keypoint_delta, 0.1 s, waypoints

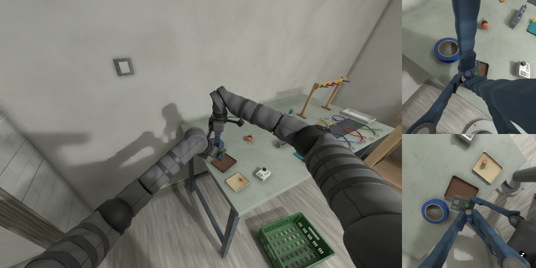R 80 496 557, 0 100 0, -18 0 -98, 15. L 76 549 545, 39 79 48, 78 -1 -62, 43. Camera 641, 0 60 80, 100 0 0

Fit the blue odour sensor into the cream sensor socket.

R499516503497500484503499513 L500499500492501506507500494
